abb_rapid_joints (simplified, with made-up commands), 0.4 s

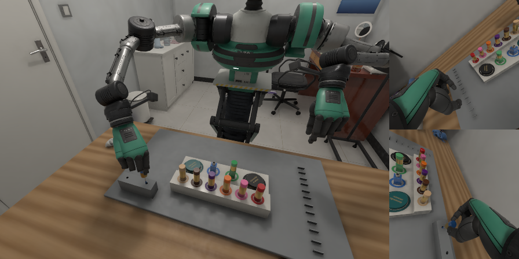R joints 99 37 -115 60 131 -41 -45, 647 -203 903, 0 -1 -100, 64 77 -1, 6, tips 15 32 124, 16 60 125, 7 45 63, -10 42 56, -22 41 51. L joints 38 76 -35 136 51 -75 56, 426 243 971, -1 -1 -100, -100 -1 1, 15, tips 15 -26 125, 16 -68 126, 6 -43 74, -10 -40 66, -21 -39 60. Torso joints 273. Base. Camera 928 51 1292, -77 -26 -59, -32 95 0
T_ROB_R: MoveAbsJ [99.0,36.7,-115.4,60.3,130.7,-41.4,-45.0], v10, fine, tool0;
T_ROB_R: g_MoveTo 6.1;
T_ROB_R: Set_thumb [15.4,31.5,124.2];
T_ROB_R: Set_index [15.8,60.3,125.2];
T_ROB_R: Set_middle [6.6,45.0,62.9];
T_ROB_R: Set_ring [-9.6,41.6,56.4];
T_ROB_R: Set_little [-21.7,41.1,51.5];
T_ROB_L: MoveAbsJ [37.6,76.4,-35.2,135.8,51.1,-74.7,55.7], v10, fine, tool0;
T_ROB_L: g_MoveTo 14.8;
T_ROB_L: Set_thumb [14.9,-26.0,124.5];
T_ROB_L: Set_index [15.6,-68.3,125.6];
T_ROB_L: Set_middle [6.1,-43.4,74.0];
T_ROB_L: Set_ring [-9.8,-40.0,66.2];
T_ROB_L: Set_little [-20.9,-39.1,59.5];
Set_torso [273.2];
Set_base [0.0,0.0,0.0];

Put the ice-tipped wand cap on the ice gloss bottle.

T_ROB_R: MoveAbsJ [104.3,37.8,-112.4,64.7,130.9,-50.2,-48.4], v200, fine, tool0;
T_ROB_R: g_MoveTo 0.0;
T_ROB_R: Set_thumb [17.0,43.4,121.1];
T_ROB_R: Set_index [16.9,49.6,122.3];
T_ROB_R: Set_middle [6.6,45.0,62.7];
T_ROB_R: Set_ring [-10.6,42.5,55.6];
T_ROB_R: Set_little [-21.6,42.0,50.6];
T_ROB_L: MoveAbsJ [37.5,76.5,-35.2,135.8,51.1,-74.5,55.7], v10, fine, tool0;
T_ROB_L: Set_thumb [15.1,-25.9,124.5];
T_ROB_L: Set_index [15.5,-68.0,125.5];
T_ROB_L: Set_middle [6.0,-43.3,74.0];
T_ROB_L: Set_ring [-9.9,-40.1,65.5];
T_ROB_L: Set_little [-20.7,-39.1,59.7];
Set_base [-0.1,0.0,0.0];
